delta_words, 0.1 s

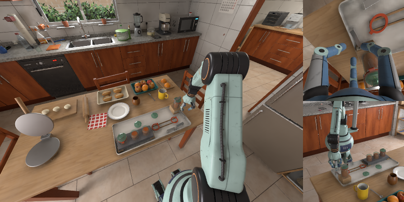R 286 652 542, 0 100 1, -88 -1 47, 42, tips 0 -29 146, 25 15 146, -25 14 146. Base. Camera 763, 0 72 69, 100 0 0

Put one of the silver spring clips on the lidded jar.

R left 1 down 34 tipaway 0 close 1t500500500i500500500m500500500 B500500500
